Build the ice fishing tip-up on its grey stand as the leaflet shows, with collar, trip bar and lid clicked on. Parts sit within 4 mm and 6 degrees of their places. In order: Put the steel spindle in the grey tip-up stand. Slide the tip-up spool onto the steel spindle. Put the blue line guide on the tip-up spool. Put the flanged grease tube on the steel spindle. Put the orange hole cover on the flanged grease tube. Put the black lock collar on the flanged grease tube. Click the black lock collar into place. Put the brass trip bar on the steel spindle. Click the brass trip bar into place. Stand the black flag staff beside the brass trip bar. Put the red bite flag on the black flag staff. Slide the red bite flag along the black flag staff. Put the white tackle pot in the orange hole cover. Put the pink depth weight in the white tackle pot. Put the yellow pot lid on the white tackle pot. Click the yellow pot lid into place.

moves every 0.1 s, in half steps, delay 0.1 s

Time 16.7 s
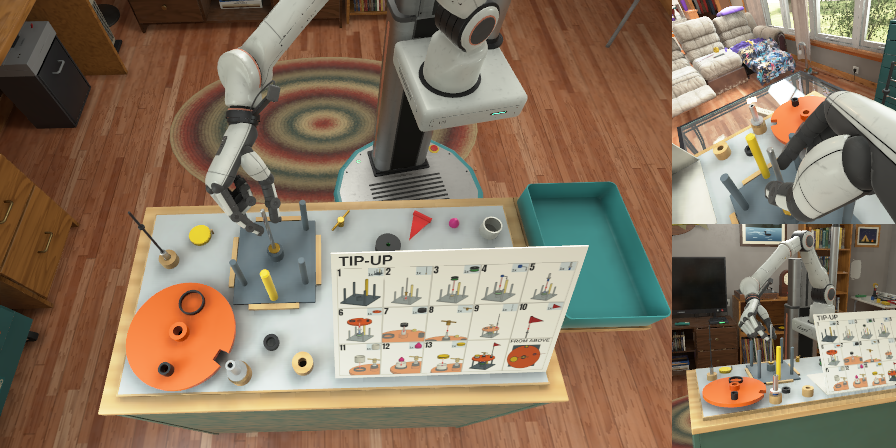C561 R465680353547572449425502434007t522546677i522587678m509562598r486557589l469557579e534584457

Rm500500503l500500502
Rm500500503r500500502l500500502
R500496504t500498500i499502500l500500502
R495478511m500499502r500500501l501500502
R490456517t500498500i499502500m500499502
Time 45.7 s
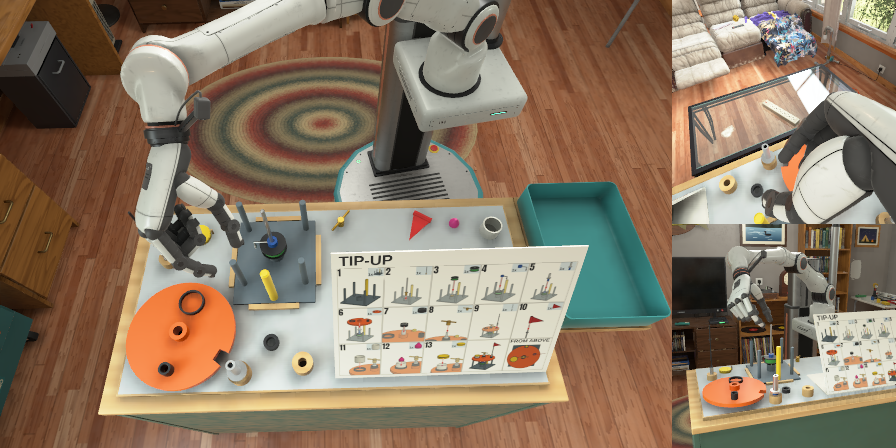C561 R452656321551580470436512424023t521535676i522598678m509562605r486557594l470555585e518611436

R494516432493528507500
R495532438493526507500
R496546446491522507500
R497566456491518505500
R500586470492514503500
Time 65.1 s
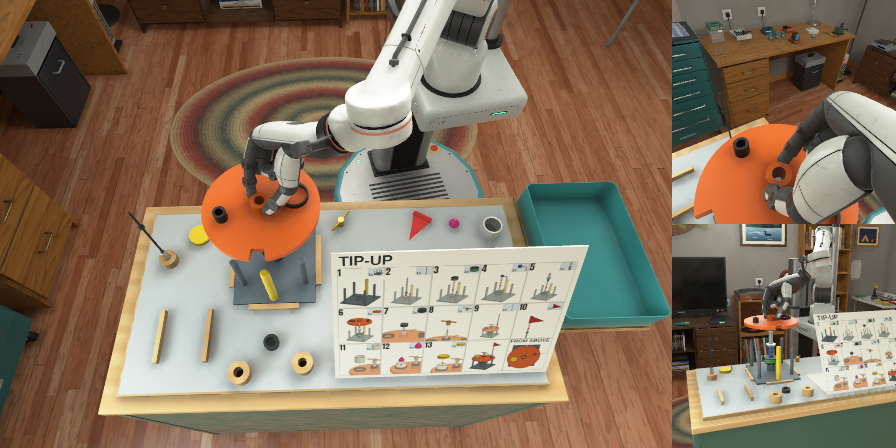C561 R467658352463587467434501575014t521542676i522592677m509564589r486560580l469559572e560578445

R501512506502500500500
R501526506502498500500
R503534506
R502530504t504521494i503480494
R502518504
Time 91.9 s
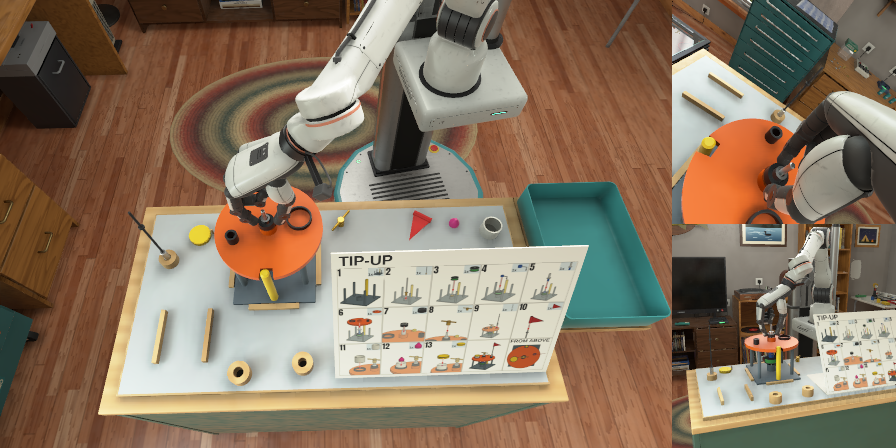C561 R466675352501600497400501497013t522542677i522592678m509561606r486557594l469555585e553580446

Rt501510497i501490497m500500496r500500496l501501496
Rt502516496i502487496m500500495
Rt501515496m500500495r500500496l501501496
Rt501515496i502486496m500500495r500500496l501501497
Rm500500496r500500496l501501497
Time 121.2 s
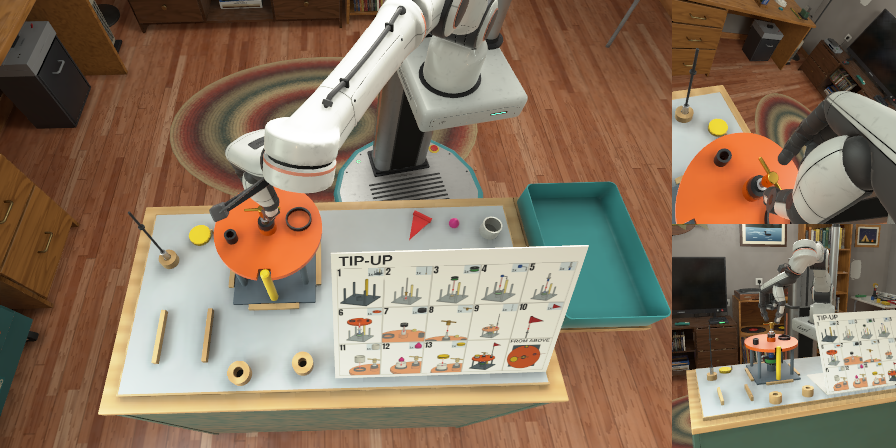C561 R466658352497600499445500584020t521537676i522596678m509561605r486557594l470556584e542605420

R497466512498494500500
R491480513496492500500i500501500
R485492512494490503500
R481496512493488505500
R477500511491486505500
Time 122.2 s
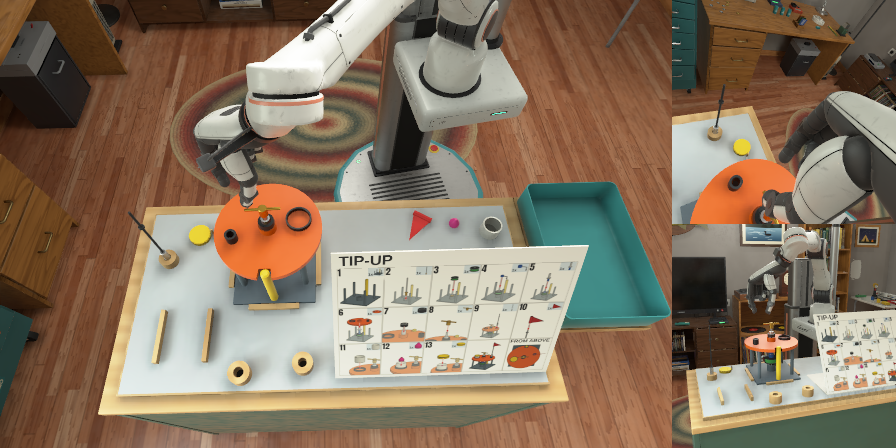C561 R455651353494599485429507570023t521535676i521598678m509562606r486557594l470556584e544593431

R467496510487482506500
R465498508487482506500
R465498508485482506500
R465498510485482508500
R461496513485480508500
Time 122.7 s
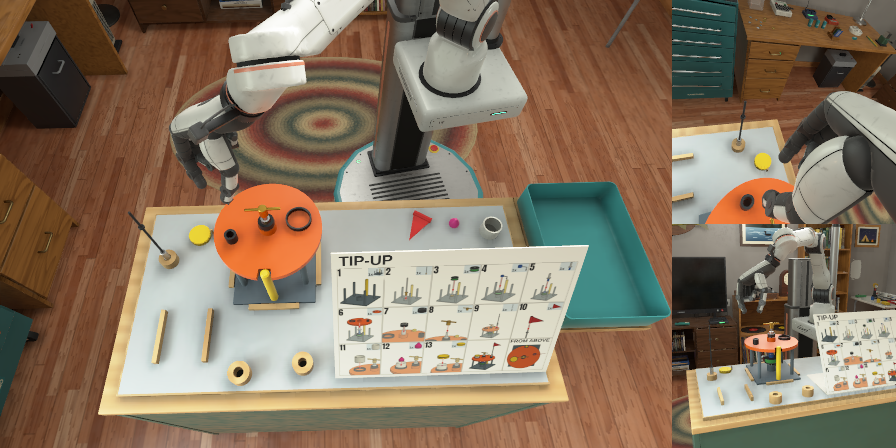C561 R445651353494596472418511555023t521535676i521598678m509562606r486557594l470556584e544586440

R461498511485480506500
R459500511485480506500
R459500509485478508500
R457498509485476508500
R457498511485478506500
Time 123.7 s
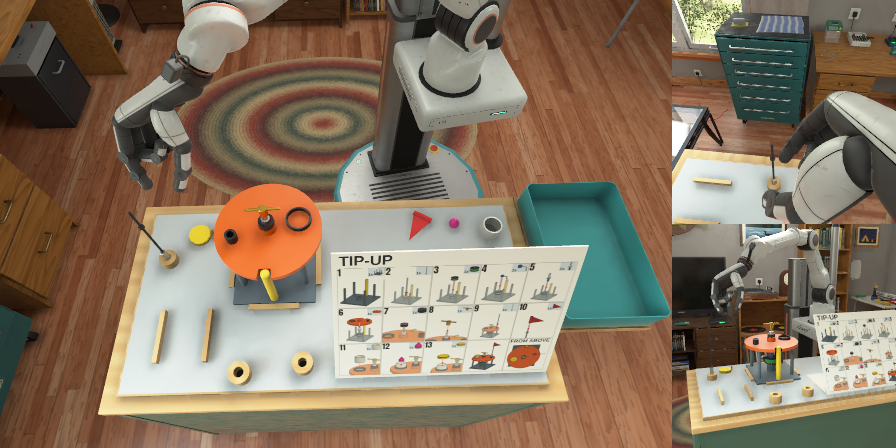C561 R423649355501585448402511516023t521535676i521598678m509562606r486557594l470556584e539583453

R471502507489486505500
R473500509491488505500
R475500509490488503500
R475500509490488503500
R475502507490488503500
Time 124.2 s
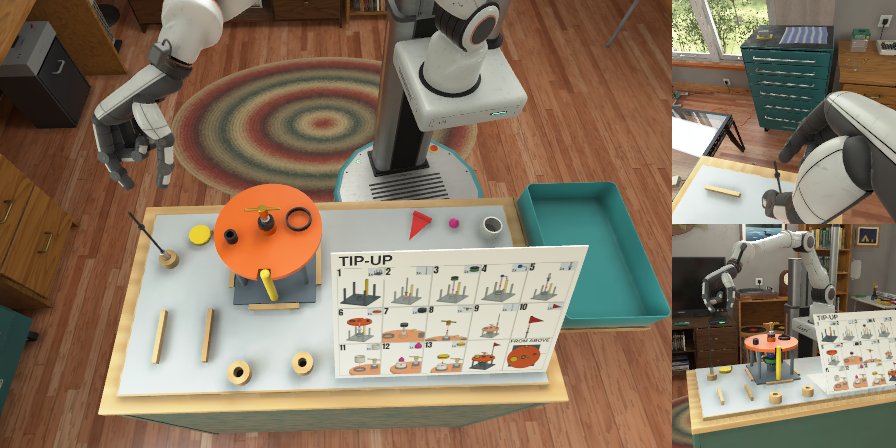C561 R416649356505580441400508502023t521535676i521598678m509562606r486557594l470556584e534585455

R477500507490488503500
R477502509490488503500
R477500507490488503500
R475500507491488505500
R473502507490488503500
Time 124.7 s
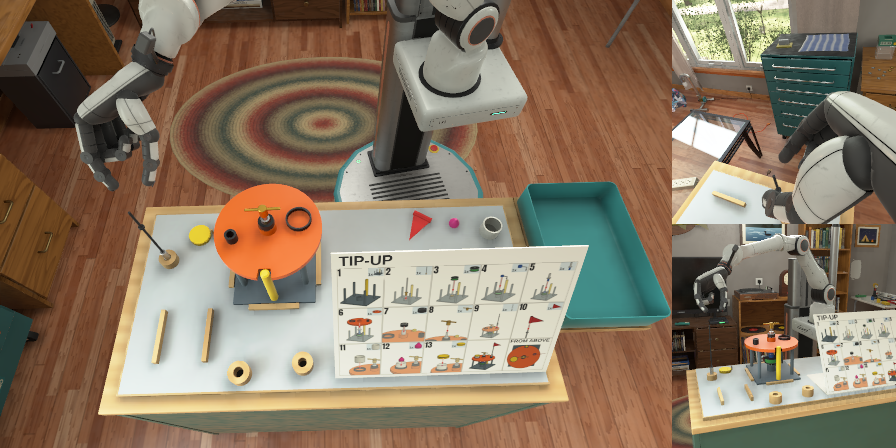C561 R408649356511575435401504488023t521535676i521598678m509562606r486557594l470556584e525590456

R475502509490488503500
R479500509490490503500
R485500506492492503500
R493500505494496503500
hold
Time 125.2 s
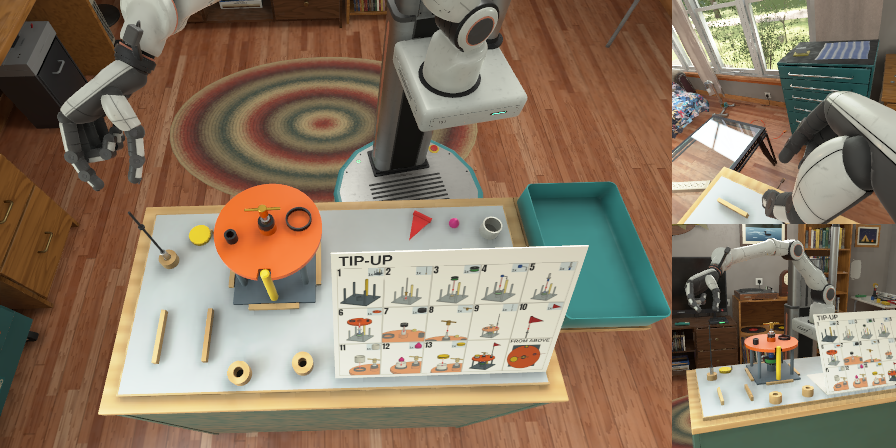C561 R403649357515571431402501480023t521535676i521598678m509562606r486557594l470556584e519596457

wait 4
R502502504
hold
R502502504
hold
hold
R502504504
R502510504e496518486
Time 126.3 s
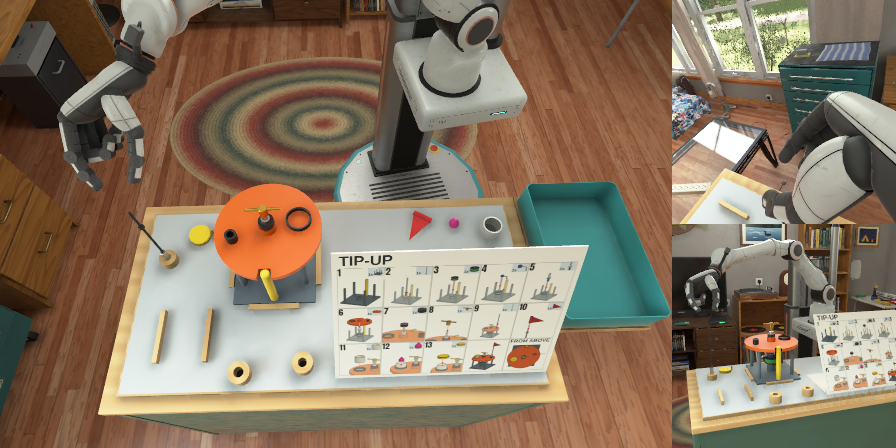C561 R403649357514571431402500480023t521535676i521598678m509562606r486557594l470556584e519595457

R502522504e496530486
R502532504e496542486
R502540504500500500500e496548486
R502548504e496550486
R502554504e496550486
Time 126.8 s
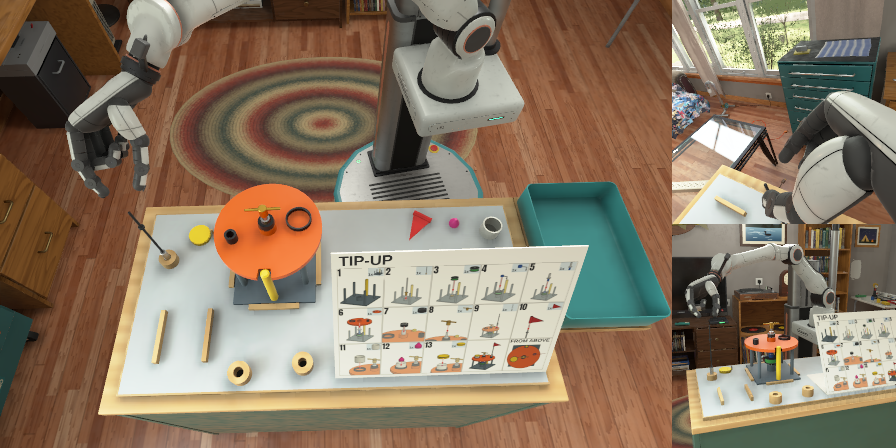C561 R403657357514571431402500480023t521535676i521598678m509562606r486557594l470556584e519605456

R502548504e497550488
R502544504e499550488
R502542504e499550488
R502544504e499550488
R502544504e499550488
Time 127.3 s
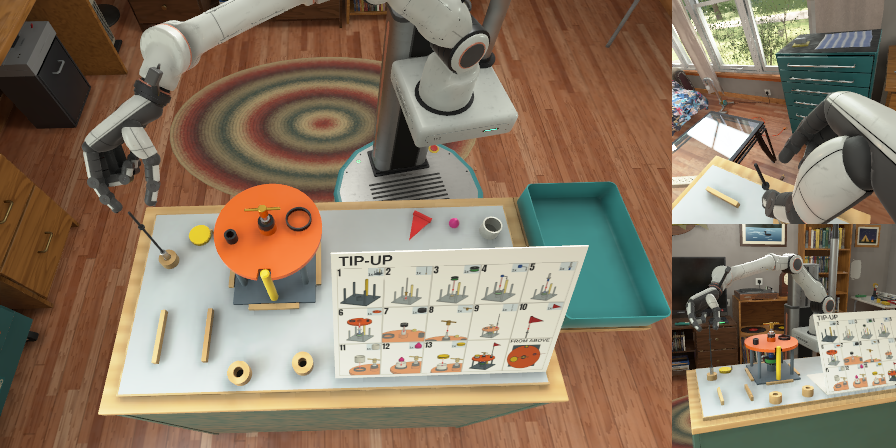C561 R403668357514571431402500480023t521535676i521598678m509562606r486557594l470556584e519614456

R502542504e499550488
R502540504e499550488
R502542504e499550488
R502542504e499550488
R502544504e497550488
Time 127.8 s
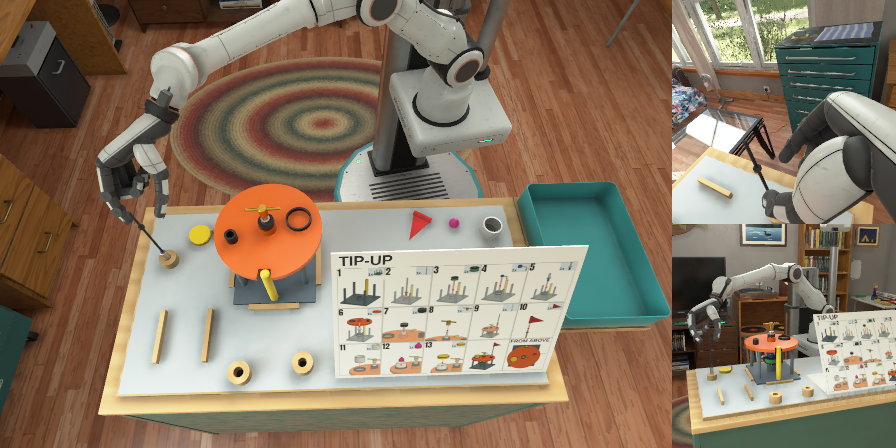C561 R403680357514571431402500480023t521535676i521598678m509562606r486557594l470556584e519626456

R502546504e497550488
R502542504e499548488
R502542504e499548488
R502542502e499548488
R502542502e497548488
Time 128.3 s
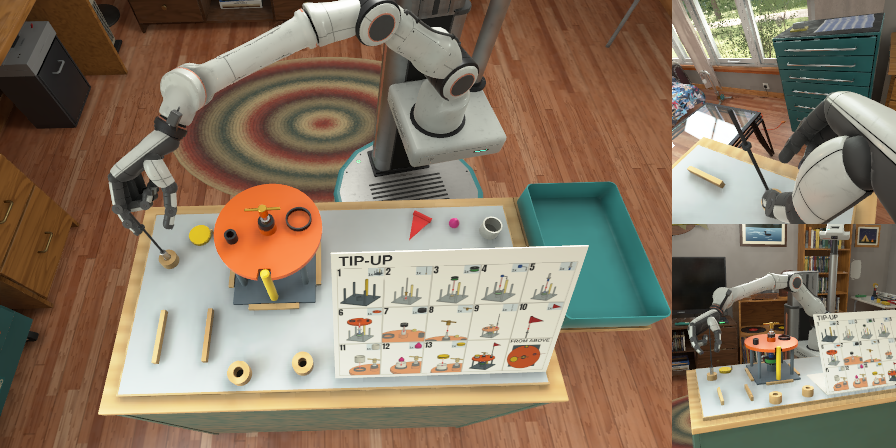C561 R403692357514571431402500480023t521535676i521598678m509562606r486557594l470556584e519637456

R502538504e499548490
R502530504e499548490
R502520504e499538490
R502508504
hold
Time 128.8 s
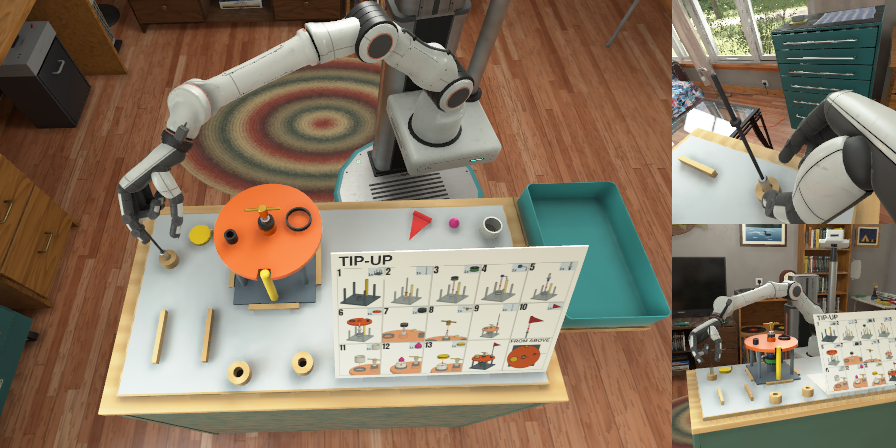C561 R403701357515571431402501480023t521535676i521598678m509562606r486557594l470556584e519648456

hold
hold
hold
R503512492
R506522479
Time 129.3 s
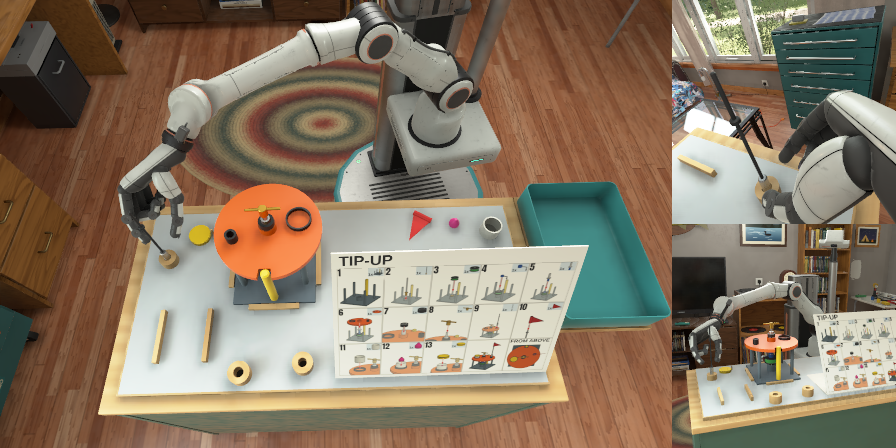C561 R403702356514571431402500480023t521535676i521598678m509562606r486557594l470556584e519648456

R507528473
R507524477500500498500
R508520481
R507518487
hold
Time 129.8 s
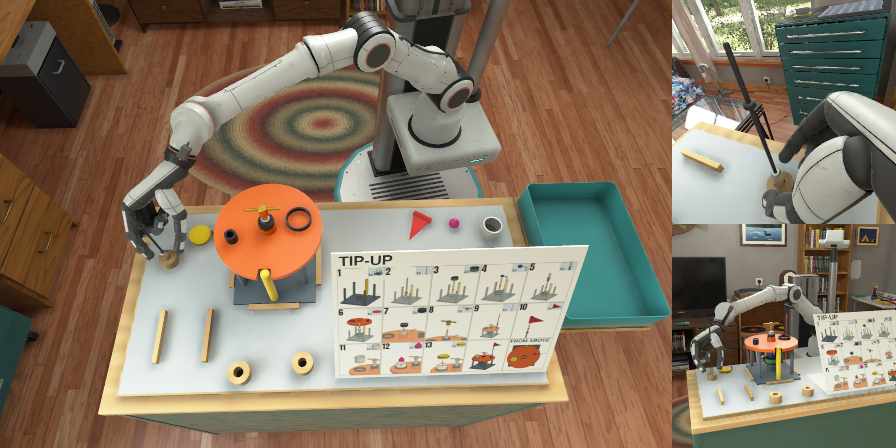C561 R404707350515571431402502479023t521535676i521598678m509562606r486557594l470556584e518651453

hold
R502500504
Rt501502500i500498500
Rt500507500i500493500
Rt500511500i500489500
Rt500499500i500499500
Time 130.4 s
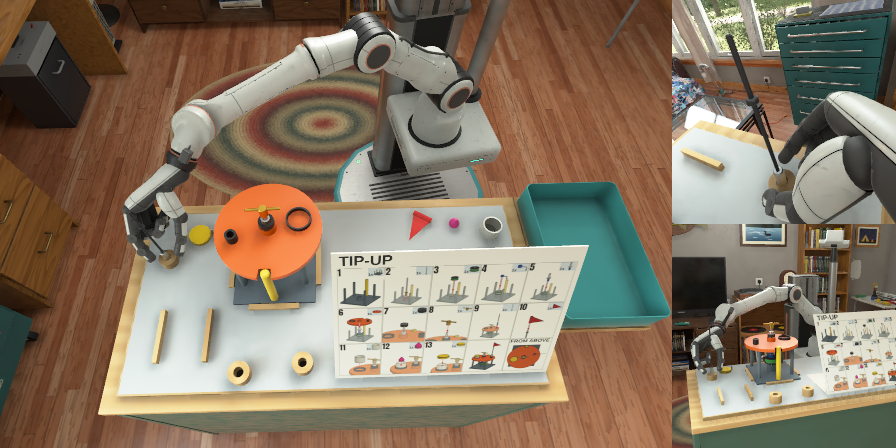C561 R405708349515571431402501480017t521539676i522594678m509561606r486557594l470556584e518651452

Rt500504499i500496499m500500498r500500499l500500499
Rt500500501i500498500m499500500r499500500l500500501
Rt500503501l500500501
Rt500503501i500497501m500500501
Rt500504499i500497499m500501500l500500499
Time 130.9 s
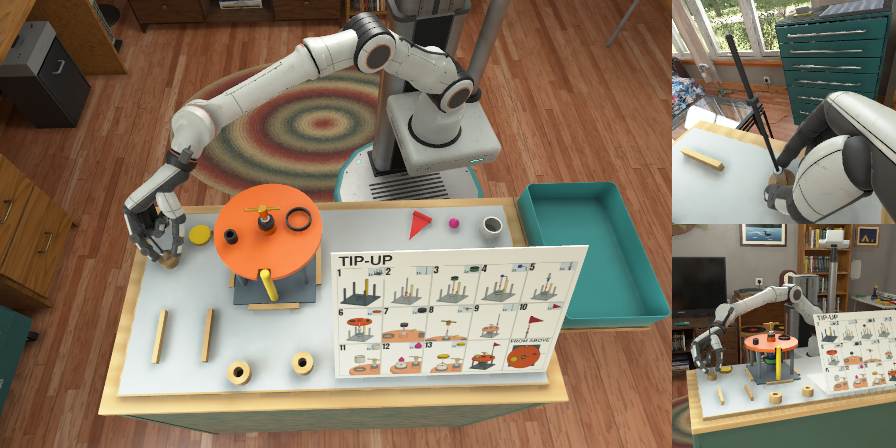C561 R405708349515571431402501480010t521543677i522589678m508561605r485557594l470556585e518651452

Rt501511497i502489497m500500496r500500497l501500497
Rt500503499i500498499m500500499r501500500l501500500
Rt500505499i500495499m500500499r500500499l501500499
Rt501510497i501491497m500500496r500500496l500501497
Rt501514496i502486496l501500496
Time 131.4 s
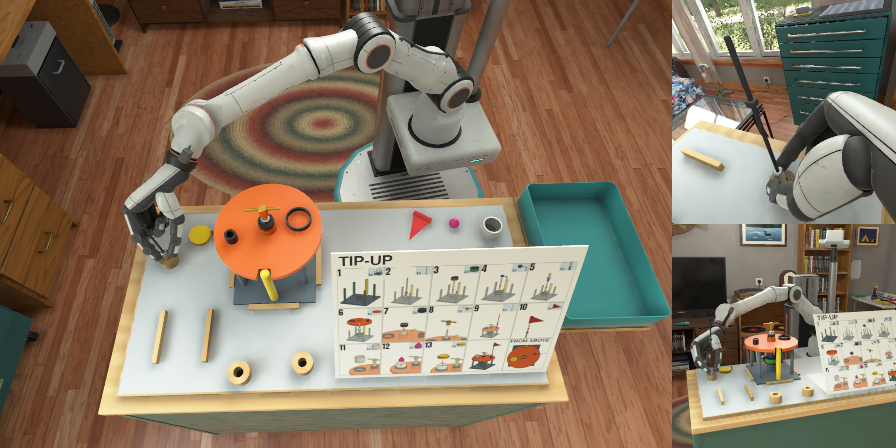C561 R405708349515571431402501480001t522550676i523583677m509562604r486557593l470556584e518651452

Rm500500495r500500496l501501496
Rm500500496r500501496l501501497
Rt501514496i502487496m500500496r500501496l500501497
Rm500500496r500501496l500501497
Rm500500496r500501496l500501497
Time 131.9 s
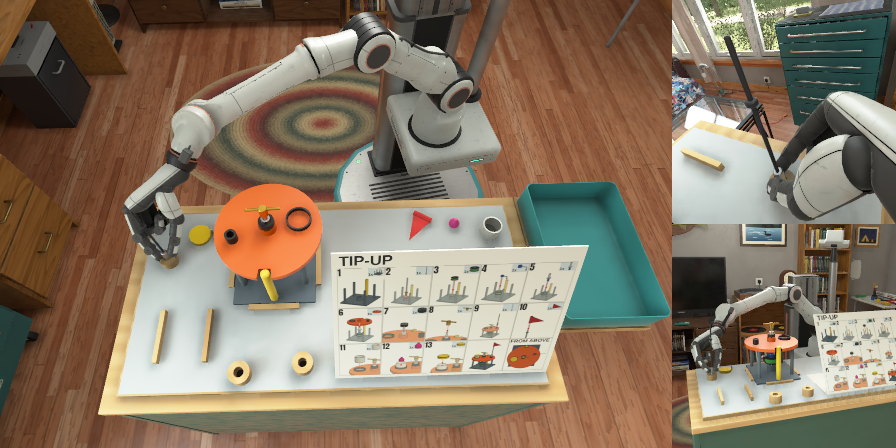C561 R405708349515571431402501480000t522551675i523581677m509562597r486558586l470557577e518651452

R502498504m500500496r500501496l500501497
R502476504m500500496l500501497
R502452504m500501497r499502498
R504436504500498502500
R510436503500496502500
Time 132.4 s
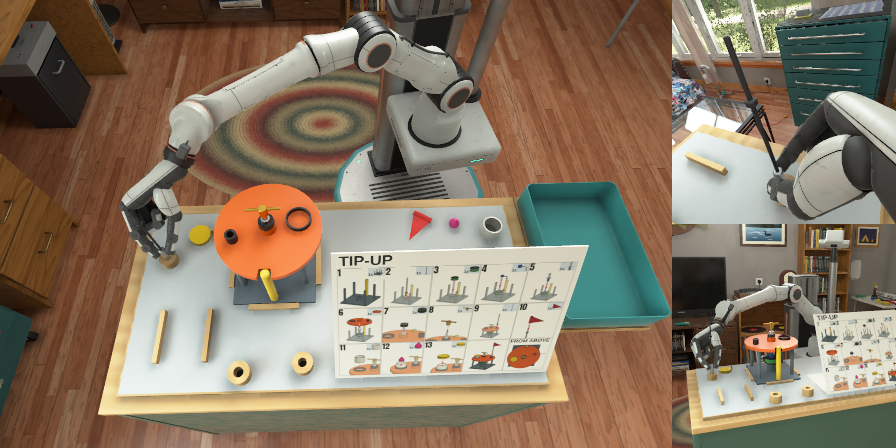C561 R405703349515571431402501480000t521551676i523581677m509563590r486559580l469559573e518651453

R524444501500492500500t502514496m500501499r500502499
R540454499500486500500
R558450497500478500500
R574438495500472498500
R584430496500470498500
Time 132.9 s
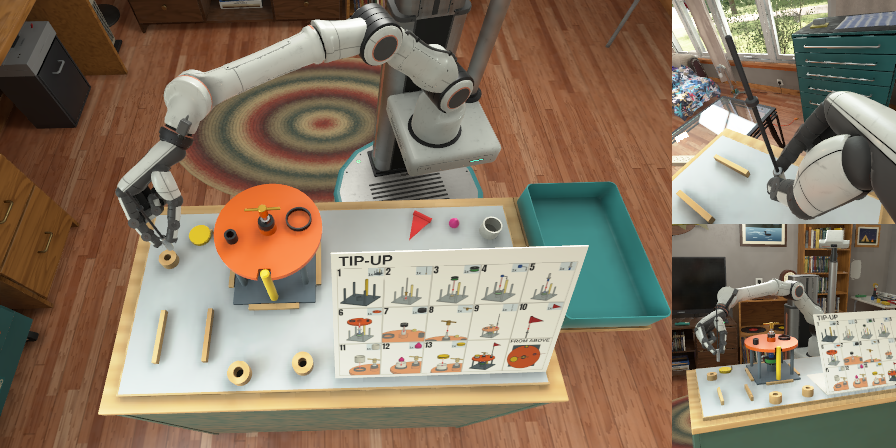C561 R413688348522571433405501470000t521551676i523581677m509564589r486561580l469559572e522647454

R584432496500470500500
R586430494500468500500
R584432492500468498500
R578440493502470498500
R566450496502476498500
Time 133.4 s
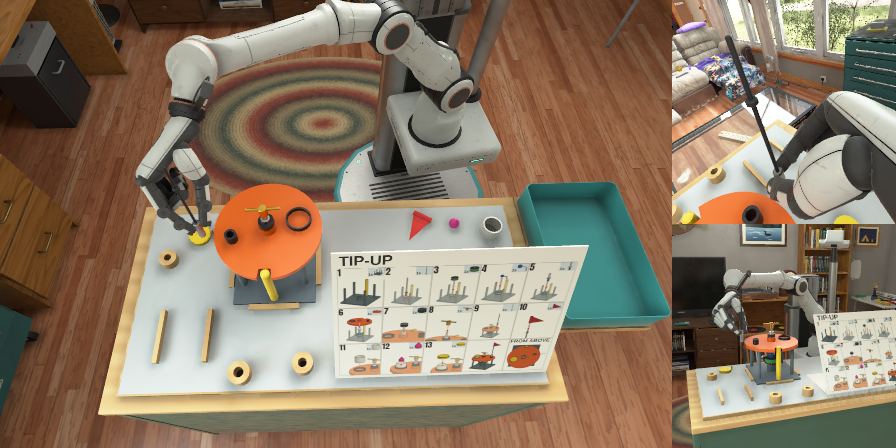C561 R436669346539571442416501445000t521552676i523581677m509564589r486561579l469559572e527642456

R548472498500482498500
R530494500498488498500
R514518502
R506526503500496498500
R502522504
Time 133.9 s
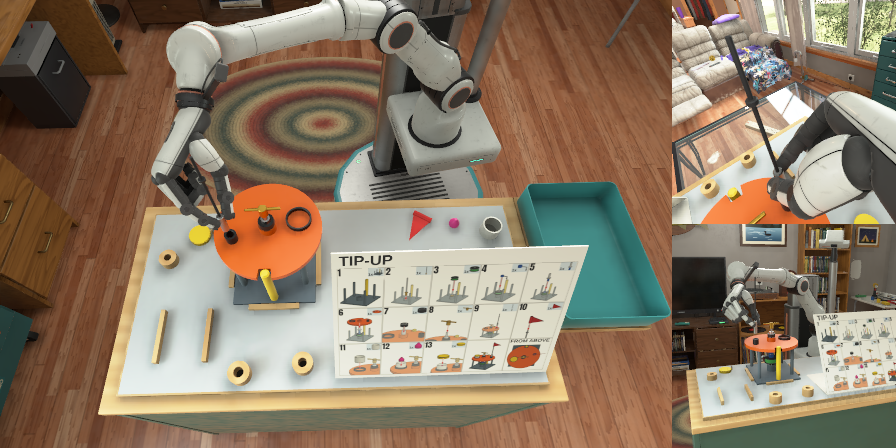C561 R447664345547571448424501435000t521552676i523581677m509564589r486561579l469559572e529641456

hold
hold
hold
R502504504
R502508504
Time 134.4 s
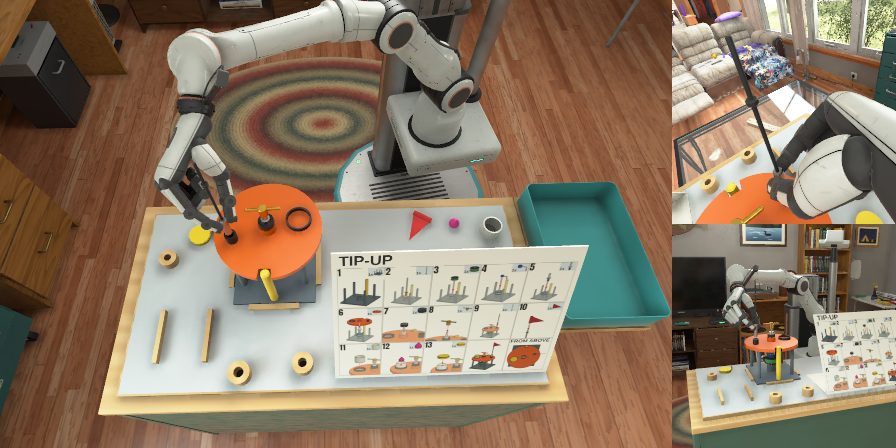C561 R447666345548571448425502434000t521552676i523581677m509564589r486561579l469559572e528641455

R502510504
R502512504
R502512504
R502510504
R502506504
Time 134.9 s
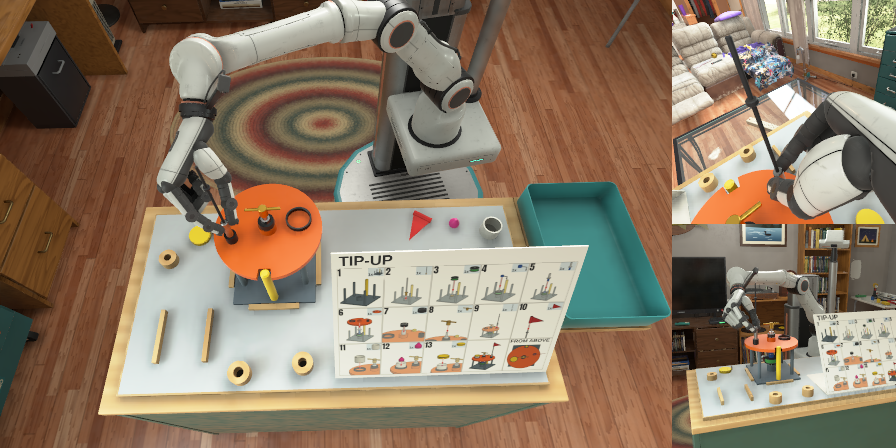C561 R448669345548571448425502434000t521552676i523581677m509564589r486561579l469559572e529640456

hold
hold
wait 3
R500498504
hold
hold
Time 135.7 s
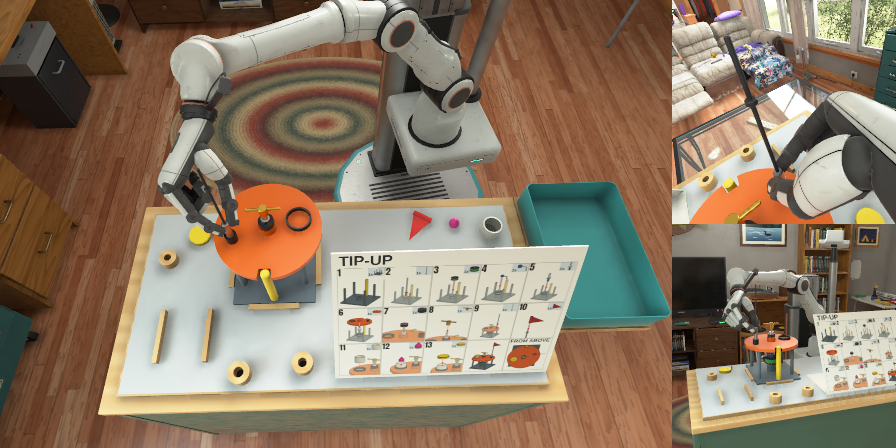C561 R448670345548571448425502434000t521552676i523581677m509564589r486561579l469559572e529640456

hold
R502514502
R502524502t502513496i502486495
R502524504
R502516504
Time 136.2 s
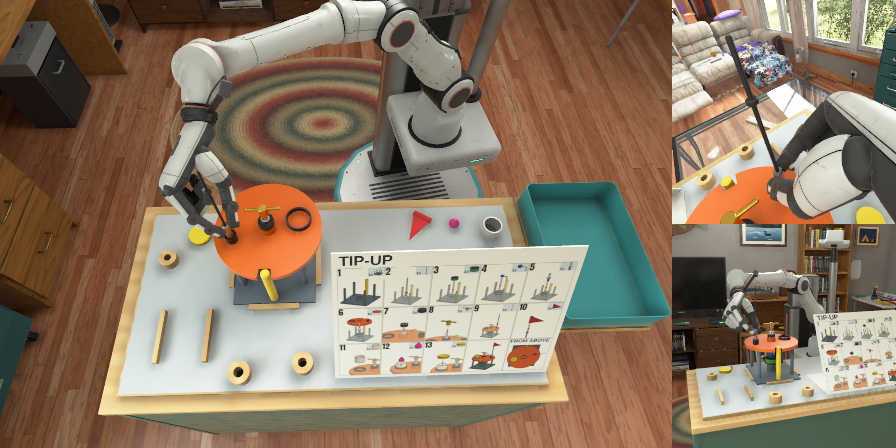C561 R448673345548571449425502434000t522551676i523581677m509564589r486561579l469559572e529640456

hold
hold
hold
Rt501510497i502489496
Rt500503499i500496499
Rt500499500i500501500
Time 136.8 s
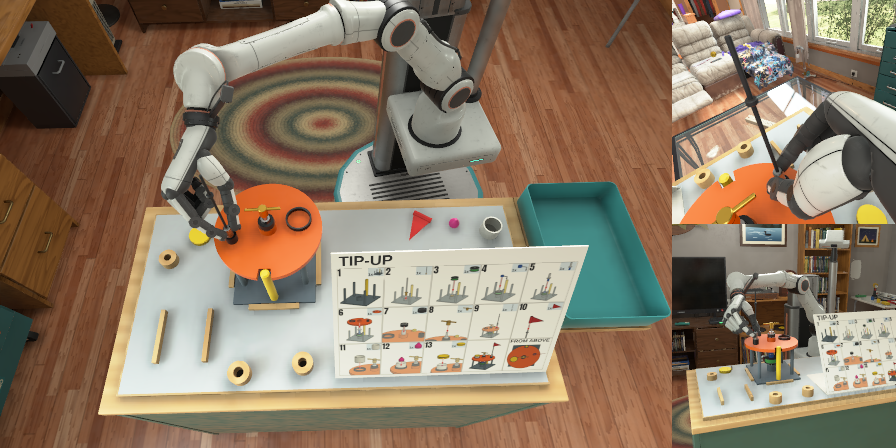C561 R448674345548571448425502434000t522551676i523581677m509564589r486561579l469559572e529640456

Rt500499500
Rt500499500i500502500
Rt500498500i499502500
Rt500495500i499506500m500499502r500499502l500499502
Rt500494500i499506500m500501505r500500505
Rm500500507r500499506l501497507
Ri499503501m499498511r500499504l501499505
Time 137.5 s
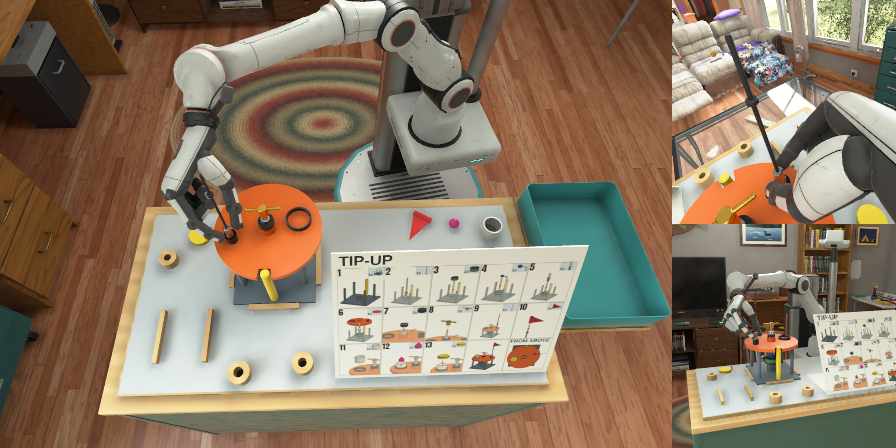C561 R448674345548571448425502434009t521545676i522588677m509564592r486561582l469558574e529640456

Rr500496506l501499503
Rm500500503r500497505l500500502
Rt500499501m500500503r500498505l500500502
Rm500500503l500500502
Rr500500503l501500502
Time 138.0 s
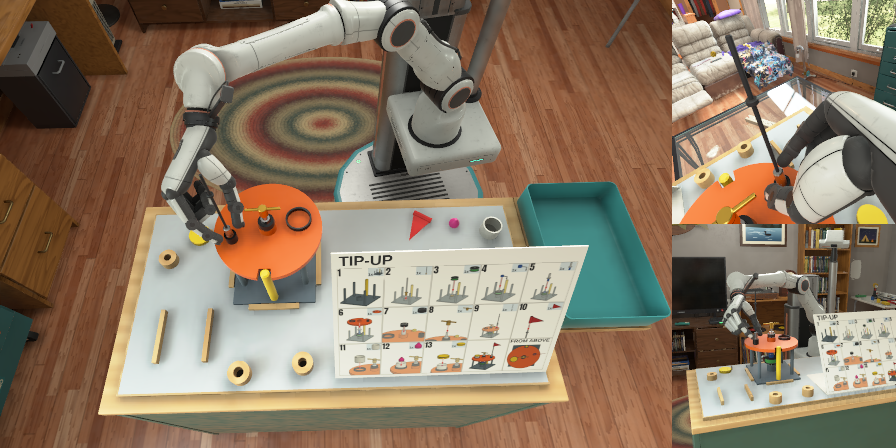C561 R448674345548571448425502434013t521542676i521591678m509562602r486557591l469556580e529640456

R500500504t500499500i500501500m499500502l501500502
R499490506i501501500l501500502
R495478511t500499500l500500502
R492466515l500499502
R492464515
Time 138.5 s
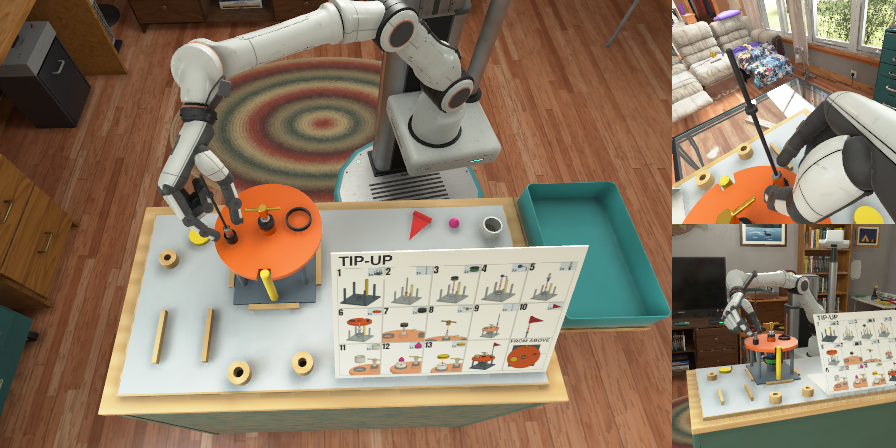C561 R447671346548571448425502434014t521541677i522592678m508562605r486557594l469556584e529640456

R492464515
R493466513
R495472511m499500500
R497480510
R497490508
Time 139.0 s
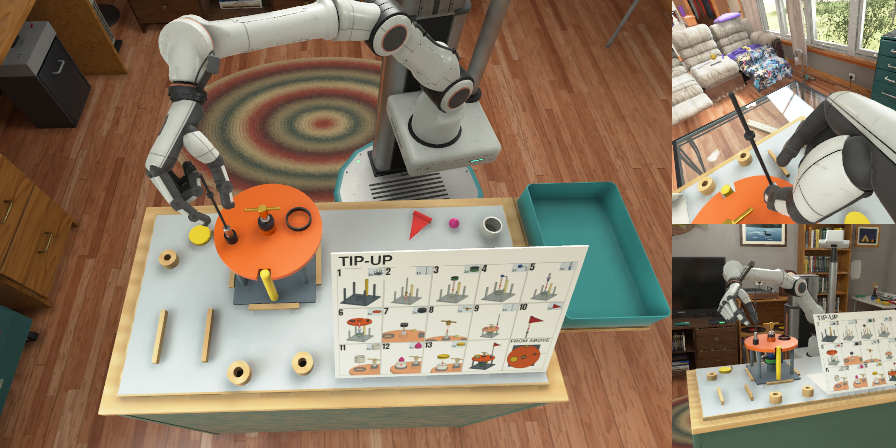C561 R444662349547571448425502434014t521541677i523592678m508562605r486557594l469555585e526643456

Rm499500500
Ri500501500
Ri501501500m499500500
Rm498500500
Rt500496501i500506501
Rt500481503i499523503
Rt500461502i500540501
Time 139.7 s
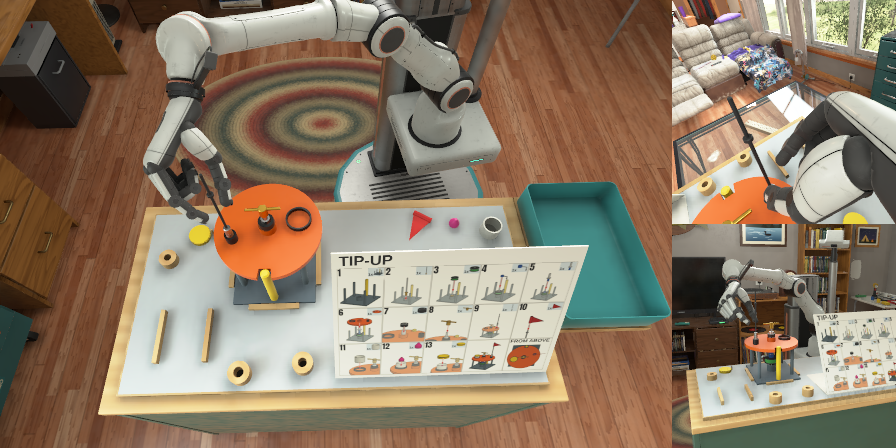C561 R444661349548571448425502434019t521538678i524595679m506562606r486557594l469555585e525644456

Rt501455498i501541498m499500500
Rt501464495i501532495m499500500
R502500504i500517496
Ri499507498m501500500
hold
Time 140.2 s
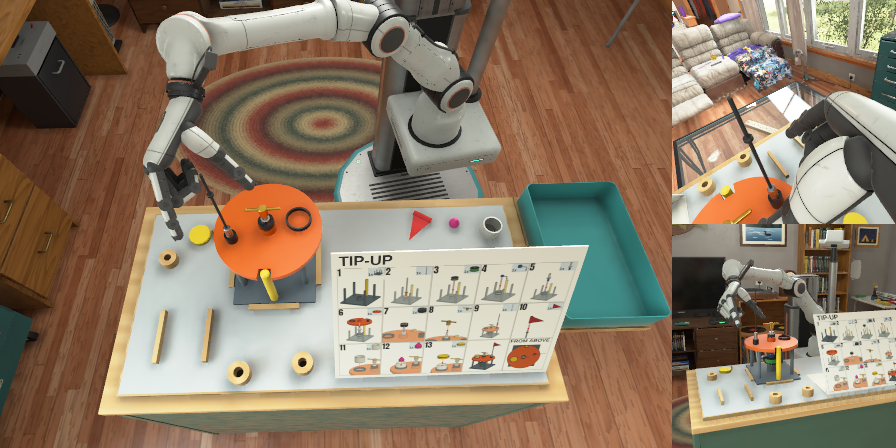C561 R444661349548571448425502434097t522486676i525647677m505562606r486557594l469555585e525644456

Ri499500500m502500500
Ri499499500m502500500
Ri499500500
Ri499500500m501500500
Ri499500500
Ri499500500m501500500
Ri499500500
hold
Rt500507502i500498501
R507498505500504500500t500512502i500493502
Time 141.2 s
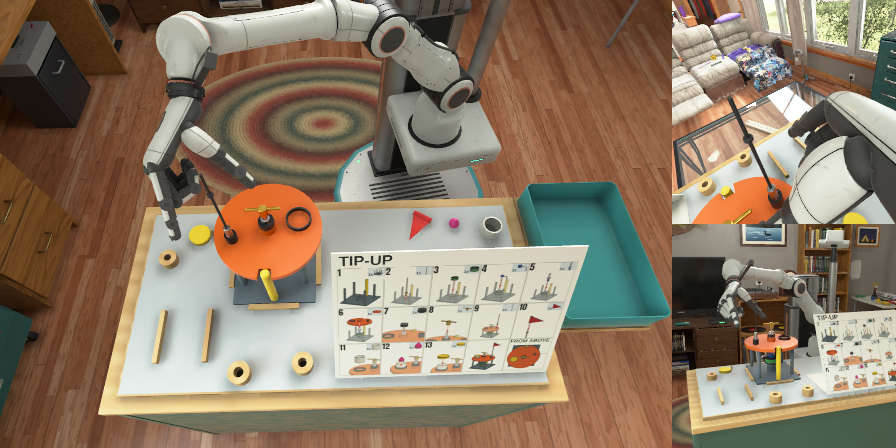C561 R444661349548571448425502434099t522484675i522649676m509562606r486557594l469555585e525644456

R513498509502508500500t500516501i500489502
R524496513504510498500t499511500i499488501
R528498519504514496500t499509500i499489500
R535498520505516495500t500511500i500490500
R539496522507518495500t500511500i500490500
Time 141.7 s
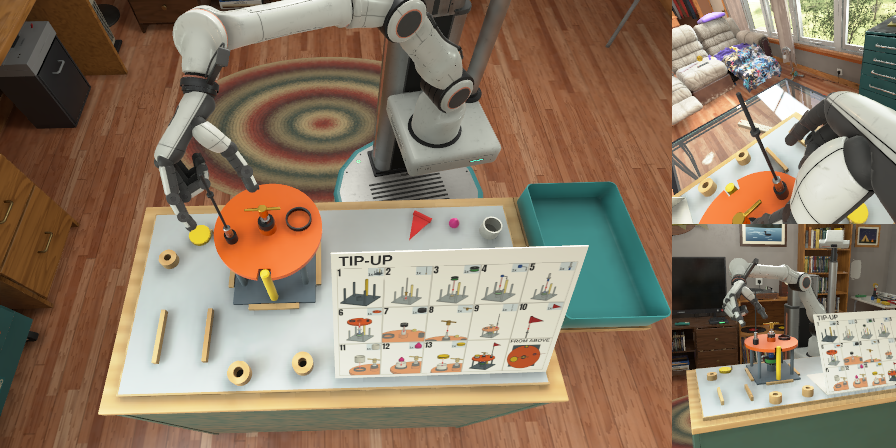C561 R448660352544571445419506441070t521504677i521631678m509562606r486557594l469555585e533637459

R541496523507520495500t500510500i500490500
R543496525507522493500t500509500i500490500
R545496527509524493500t500508497i500490498
R547496525509524493500t500508493i500489491
R545496525509522493500t500509485i501488482
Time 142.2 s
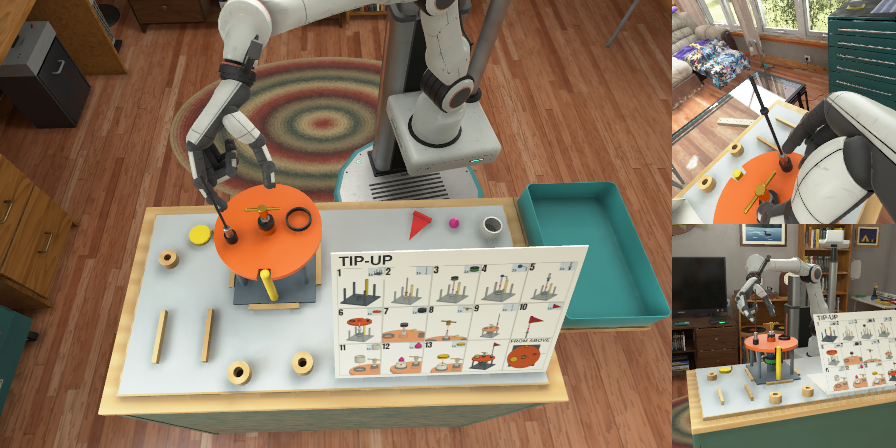C561 R459659357537572441409514461045t521521675i521613677m509562606r486557594l469555585e551626467

R543498523509522493500t501507485i502489482
R543498523509522493500t500503492i502490489
R543496523507520493500t502506492i502490496
R541498521507520493500t502511494i501494499
R541500521509520493500t502510496i501495500
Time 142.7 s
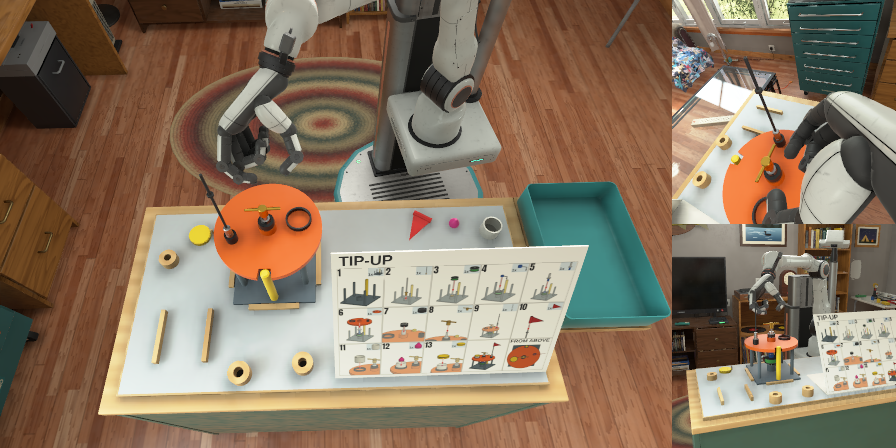C561 R471659363529573438404523482024t523533657i524594657m509562605r486557594l469555585e566622474

R541500519509520493500t501507499i500497500
R541500519509520493500
R543502519509522493500
R543504519509522491500t500501500
R543504519509522491500t499498499i500498499
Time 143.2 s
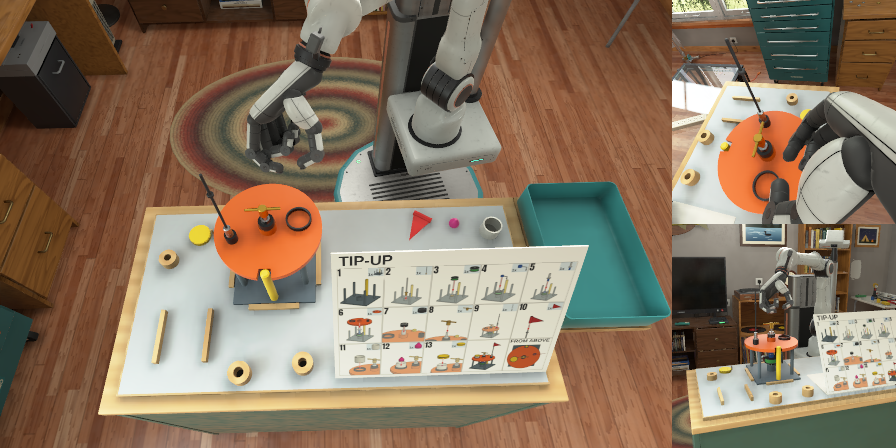C561 R481659367520576438404529505013t524542655i524591657m509562605r486557594l469555585e576620480

R542506517509524491500t500498500i500499500
R546508517511524491500t500500499i500498500
R546510519511526491500t501506499i501494498m500500497r500501497l501501498
R549510520511530489500t500502501i500500499m500500501r500501500l501500500
R553510520511530489500t500500501i500501500m500500501r500500501
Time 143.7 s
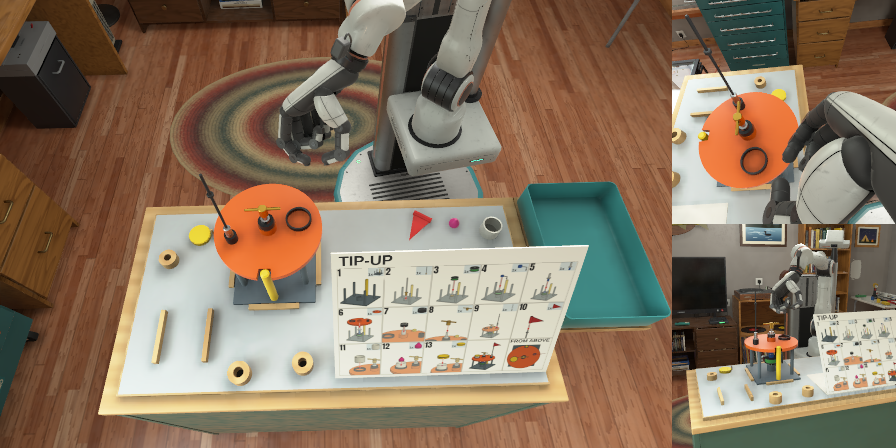C561 R493661372511579440412535531009t525544654i525588656m509562603r486557592l470556584e581620486

R556512518513532488500
R556514518513532486500
R556518516513534486500
R554522512513534486500
R551526508513532486500
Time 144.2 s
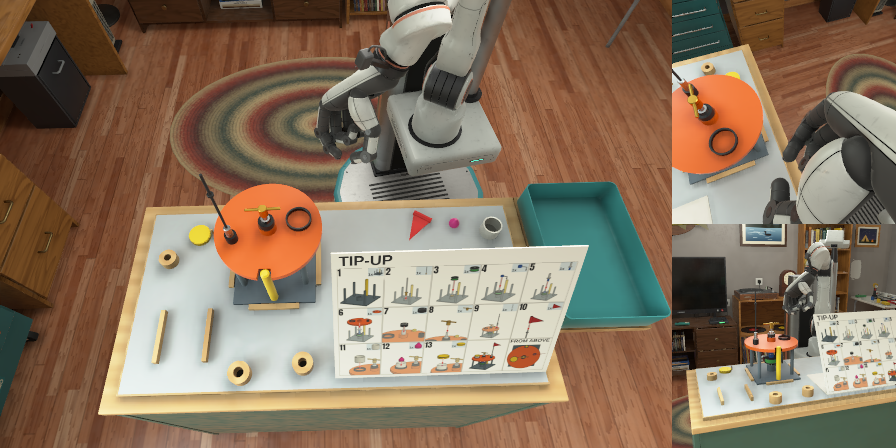C561 R509665377499585447433539563012t524542655i525590656m509562605r486557594l470555585e580620487

R549530508513532486500
R551532506512534484500
R551532504512534484500
R549532504513532486500
R549534506513532486500
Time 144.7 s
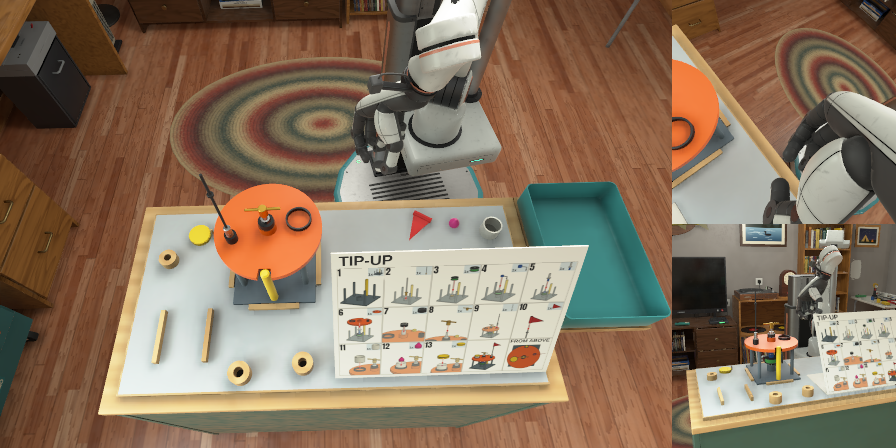C561 R522673379493590457461537584012t524542655i525590656m509562605r486557594l470555585e577620480

R547534505513534486500
R547536503511534487500
R546540499510534485500
R546542499512534484500
R542544497513534486500
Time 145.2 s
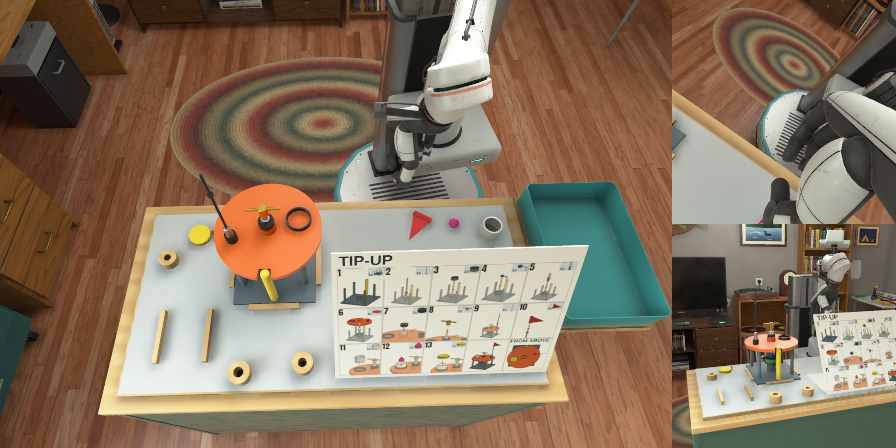C561 R533681380490594468491532594012t524542655i525590656m509562605r486557594l470555585e575621473

R542546497511534487500
R542546497511534487500
R540544497511532487500
R540546497511534487500
R540546497509534487500
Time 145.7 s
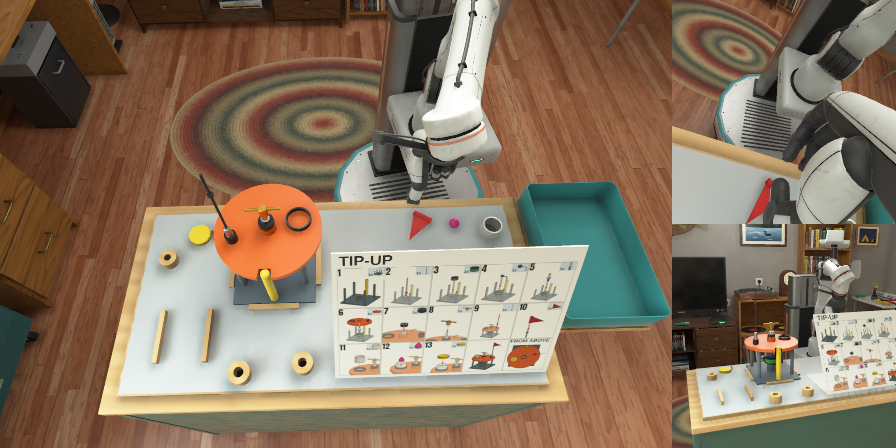C561 R544693379492598481525521595012t524542655i525590656m509562605r486557594l470555585e573623462

R538548496509532487500
R534552496509530487500
R524554495505522489500
R512550497501512494500
R504532500
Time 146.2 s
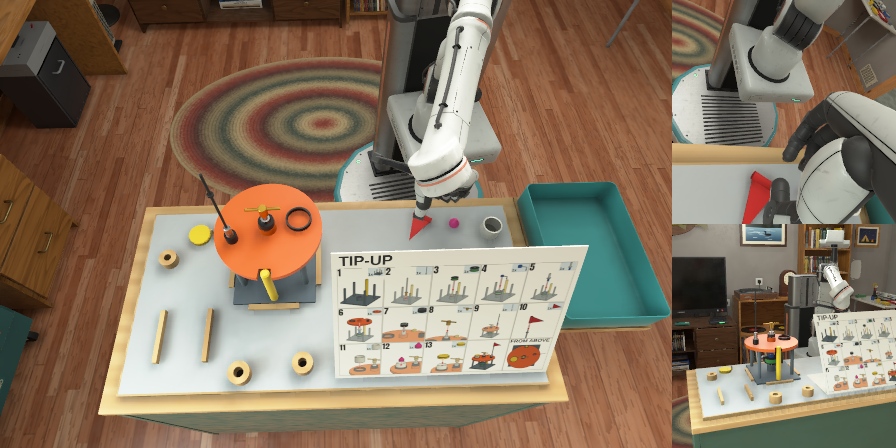C561 R553706378496599490551510586012t524542655i525590656m509562605r486557594l470555585e570625455

hold
hold
hold
hold
R500502500
R498502500
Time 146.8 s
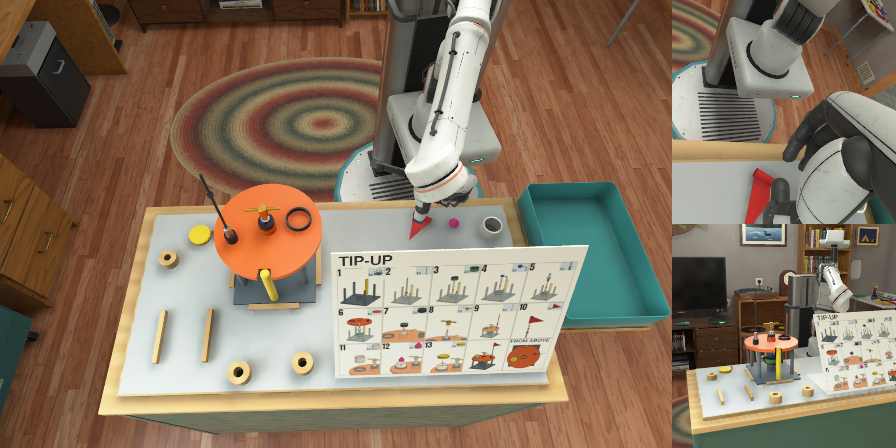C561 R553709377497599490551510585012t524542655i525590656m509562605r486557594l470555585e570625454

hold
hold
hold
R498514502
R498528500500500498500
R498536498
